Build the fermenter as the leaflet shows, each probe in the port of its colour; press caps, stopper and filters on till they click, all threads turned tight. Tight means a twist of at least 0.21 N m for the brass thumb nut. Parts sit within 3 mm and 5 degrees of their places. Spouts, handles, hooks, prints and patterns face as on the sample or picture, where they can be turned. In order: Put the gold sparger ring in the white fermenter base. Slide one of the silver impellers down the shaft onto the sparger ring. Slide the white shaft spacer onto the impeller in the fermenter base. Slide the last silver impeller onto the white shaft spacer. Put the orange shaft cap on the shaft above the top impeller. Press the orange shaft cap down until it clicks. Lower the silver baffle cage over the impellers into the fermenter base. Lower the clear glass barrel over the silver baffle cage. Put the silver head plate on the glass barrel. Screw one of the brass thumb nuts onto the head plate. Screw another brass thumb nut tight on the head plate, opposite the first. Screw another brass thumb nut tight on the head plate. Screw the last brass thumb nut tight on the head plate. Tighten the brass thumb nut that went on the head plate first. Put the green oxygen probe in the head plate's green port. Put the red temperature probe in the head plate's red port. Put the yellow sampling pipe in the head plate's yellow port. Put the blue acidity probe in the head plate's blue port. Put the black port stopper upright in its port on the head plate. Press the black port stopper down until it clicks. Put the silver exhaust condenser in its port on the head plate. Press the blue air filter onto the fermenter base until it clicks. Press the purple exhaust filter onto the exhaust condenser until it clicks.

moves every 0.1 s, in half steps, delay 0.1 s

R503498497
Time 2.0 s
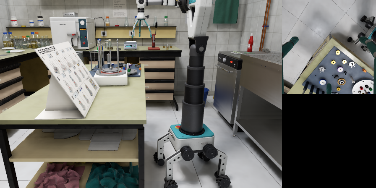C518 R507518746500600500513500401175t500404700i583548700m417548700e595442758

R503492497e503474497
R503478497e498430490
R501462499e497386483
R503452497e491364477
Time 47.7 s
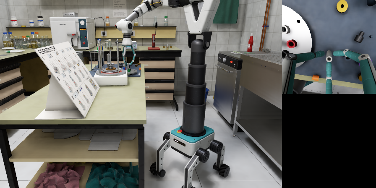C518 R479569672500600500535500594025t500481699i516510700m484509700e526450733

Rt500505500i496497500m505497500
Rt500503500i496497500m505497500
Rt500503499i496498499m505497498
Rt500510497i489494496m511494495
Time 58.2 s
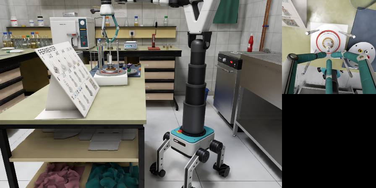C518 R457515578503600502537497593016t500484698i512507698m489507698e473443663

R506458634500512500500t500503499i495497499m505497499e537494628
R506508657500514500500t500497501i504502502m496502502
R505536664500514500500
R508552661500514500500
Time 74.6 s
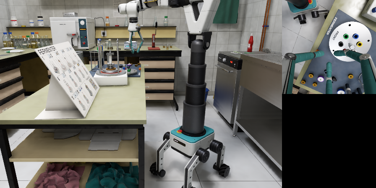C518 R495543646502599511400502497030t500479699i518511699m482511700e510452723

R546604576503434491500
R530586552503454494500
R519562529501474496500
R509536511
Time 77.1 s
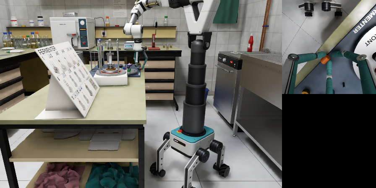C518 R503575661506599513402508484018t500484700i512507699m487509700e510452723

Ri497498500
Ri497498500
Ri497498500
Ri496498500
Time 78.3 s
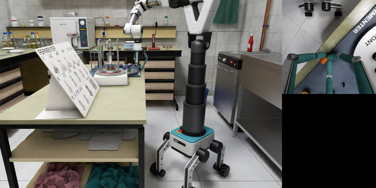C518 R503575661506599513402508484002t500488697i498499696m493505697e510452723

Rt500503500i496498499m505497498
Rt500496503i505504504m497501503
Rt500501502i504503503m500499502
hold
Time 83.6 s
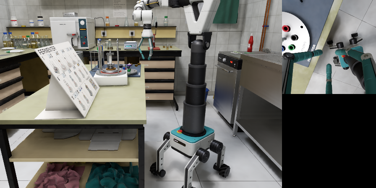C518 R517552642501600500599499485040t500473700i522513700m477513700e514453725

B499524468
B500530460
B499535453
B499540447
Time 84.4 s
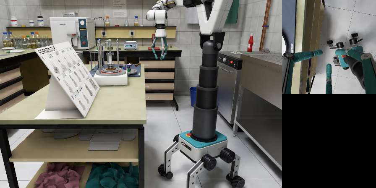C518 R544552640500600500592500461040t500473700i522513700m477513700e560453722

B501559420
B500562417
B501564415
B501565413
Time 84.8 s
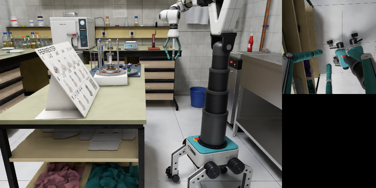C518 R566552634500600500581500442040t500473700i522513700m477513700e600453709

B502565411
B501565411
B501565411
B501565413
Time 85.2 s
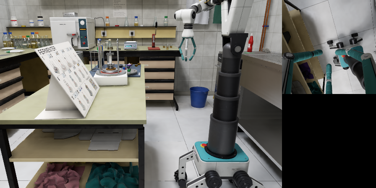C518 R588552620500600500564500423040t500473700i522513700m477513700e641453685

B501564415
B501562417
B501559420
B501555424
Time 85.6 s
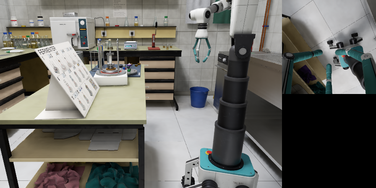C518 R606552602500600500544500410040t500473700i522513700m477513700e673453652

B501552429
R500500500 B500548435
B500544441
B499539447
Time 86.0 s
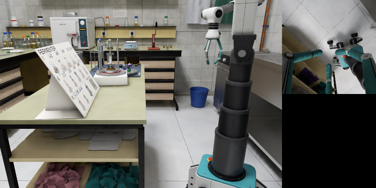C518 R617552584500600500524500403040t500473700i522513700m477513700e694453619

B500534454
B499529461
B500523468
B499517476
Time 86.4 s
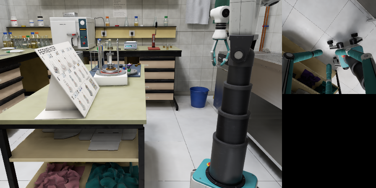C518 R622552571500600500511500401040t500473700i522513700m477513700e703453595

B500511485
B499506493
hold
hold
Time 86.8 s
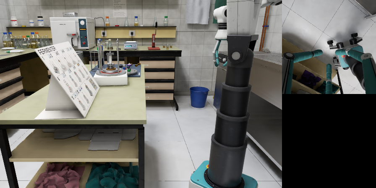C518 R624552566500600500506500400040t500473700i522513700m477513700e706453586

hold
hold
hold
R503502503501490499500t500499500i502501500
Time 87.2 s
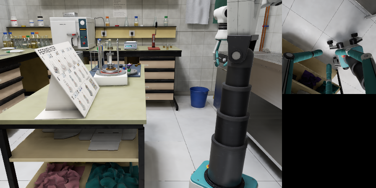C518 R624552567500600499506499400040t500473700i522513700m477513700e706453586

R510510515500474497500t500493500i506504500m494503500
R523522539500446494500t500488500i511507500m490506500
R535534559498422490500t500484500i514508500m486508500
R545544580497398489500t500483500i515509500m485509500
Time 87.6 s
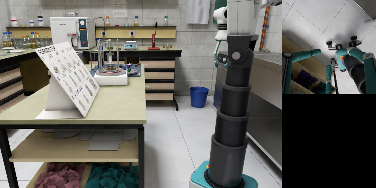C518 R626554569502600500518499402053t500467700i528516700m472516700e706453586

R552552590494382486500t500483500i516509500m484509500
R557556597491372486500t500483500i516509500m484509500e508494491
R558558598490368485500
R557556600487368485500
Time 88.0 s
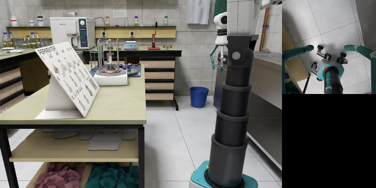C518 R634562583509600500570493429097t500445700i547528700m453527700e708451585

R558556598484370485500
R558556598481370485500
R558558598479370485500
R558558598476370485500
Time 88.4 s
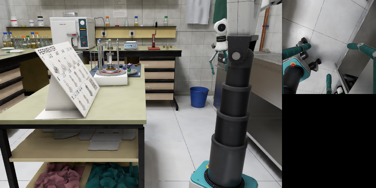C518 R644571599517598500598483495109t500439700i553531700m447530700e705451587

R555556598474372483500
R552552593471378483500
R548548583473390485500
R539536563479414488500
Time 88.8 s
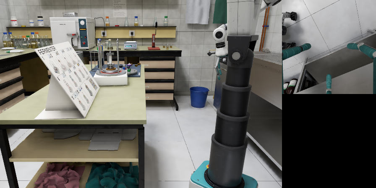C518 R654581616525597501575479563109t500439700i553531700m447530700e700453592

R527524543486440492500
R514512522491466494500
hold
hold
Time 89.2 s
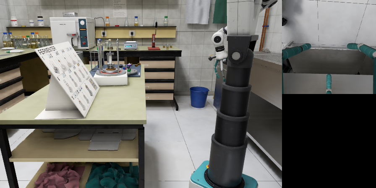C518 R660586625530595502543484589109t500439700i553531700m447530700e696455594

R501496499
hold
hold
R497508497501494501500t500494500i505503500m495503500
R493524499503484503500t500488500i510506500m490506500
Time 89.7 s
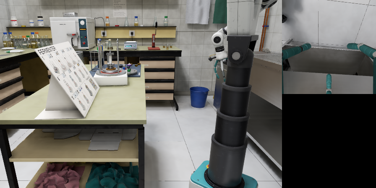C518 R660586625531595502541485590109t500439700i553531700m447530700e696456595

R487554499507466504500t500484500i514508500m486508500
R479580502510450504500t500486500i513507500m487508500
R473606502514434503500
R469622503517424500500
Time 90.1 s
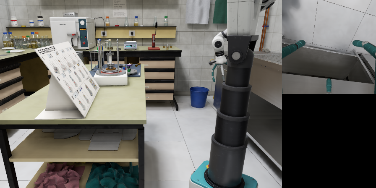C518 R658596627528595511523482596145t500421700i569539700m431540700e693458597

R469632503521420495500
R466634503523418491500
R466636503525418488500e396602524
R466630503525422485500
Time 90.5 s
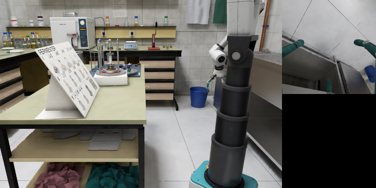C518 R652617629521592533480472594149t500419700i570540700m430541700e681469602

R472604503521440487500
R479572502517458488500
R486546500511472491500
R489542492508478491500e445544497
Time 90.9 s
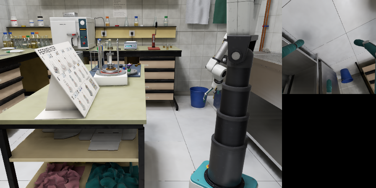C518 R648634631514586548448465578149t500419700i570540700m430541700e667484604

R490542490507480493500e401536507
R490538496508480491500e357532512
R492532506508480491500e337530507
R486538514514474486500e347552482
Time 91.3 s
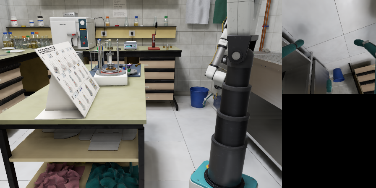C518 R646641630512584553438464570149t500419700i570540700m430541700e653491604

R480562514519464477500e371590449
R477574509519462474500e404610429
R480570503517468477500
R487546502511480486500
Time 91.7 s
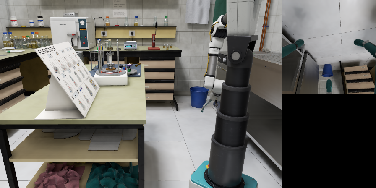C518 R643650633510578562422467554149t500419700i570540700m430541700e631502599

hold
hold
hold
R500498497
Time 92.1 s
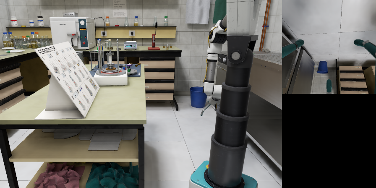C518 R641655634509575566418469547149t500419700i570540700m430541700e627510593

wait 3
R500500497
R501508499e503514497
R501518499e501526499
R503530497e501538499
R503542494e500550497
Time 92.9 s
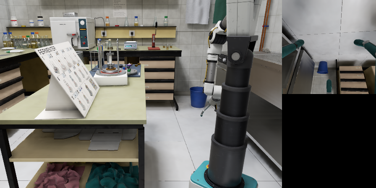C518 R641656634509575566418469548149t500419700i570540700m430541700e627512593

R504556493e501562493
R507568493500500497500e501574487
R507566493e500570492
R508564494e500568494
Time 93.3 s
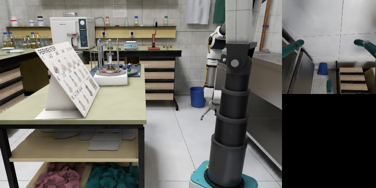C518 R642665633510575566418469548149t500419700i570540700m430541700e626521592

R508560491499500499500e500564500
R510560490e501564501
R511562489497500497500e501564501
R513564490e501566499
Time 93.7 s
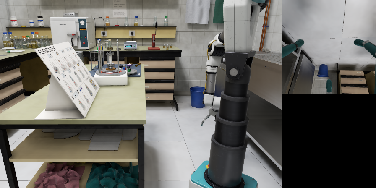C518 R643676632510575565417470548149t500419700i570540700m430541700e626531591

R514566488497500497500e500568497
R515562487497500497500e501566499
R514560486497500497500e500564500
R517562486497500494500e501566499
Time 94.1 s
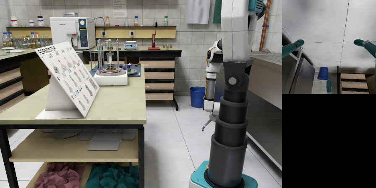C518 R646687630512576564417472548149t500419700i570540700m430541700e626542591

R517562486e500566500
R520564483497500494500e500568500
R521564481496500496500e500568500
R522564480496500496500e500570497
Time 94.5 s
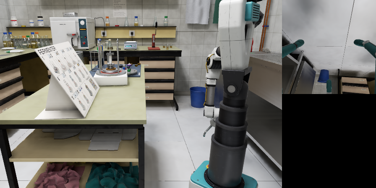C518 R648698628514577563416475549149t500419700i570540700m430541700e626553592

R522560480496500496500e500566500
R522560480496500496500e500566500
R524562478497500494500e500568500
R528566477496500493500e501572499
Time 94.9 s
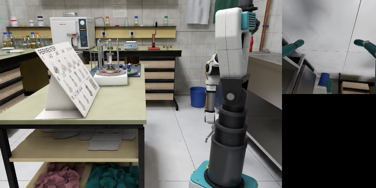C518 R652708625516578561416478549149t500419700i570540700m430541700e626563592

R531566474496500493500e500574497
R531564474494500494500e500570500
R529560476494500494500e499568501
R527554476494500494500e499562507
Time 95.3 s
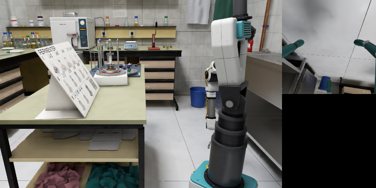C518 R657720621518579559415483550149t500419700i570540700m430541700e626574592

R521542481e499552513
R515526487e499536510
Re500520506
hold
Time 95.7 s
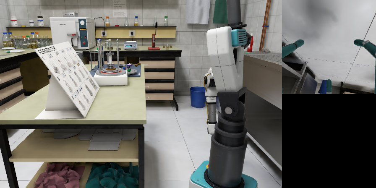C518 R661728618520580557415486550149t500419700i570540700m430541700e625583594

hold
hold
R504500493500506500500
R510502487499516501500e518498501
